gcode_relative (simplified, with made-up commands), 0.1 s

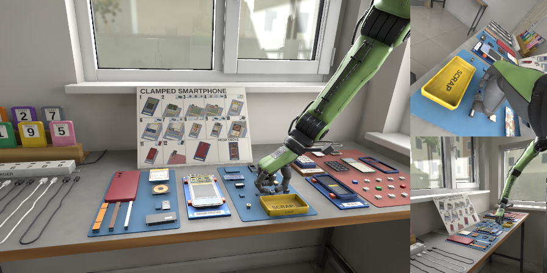R 88 -461 4, 0 0 -100, 100 0 0, 7, tips 17 31 106, 18 63 108, 6 43 74, -10 40 66. Base. Camera 383 94 375, -16 -93 -32, -99 17 2

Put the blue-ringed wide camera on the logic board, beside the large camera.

G91 G1 X0.0 Y0.0 Z0.0 A0.0 B0.0 C0.0 S4.9
M100 (thumb) 0.0 2.5 0.0
M100 (index) 0.6 -2.5 0.0
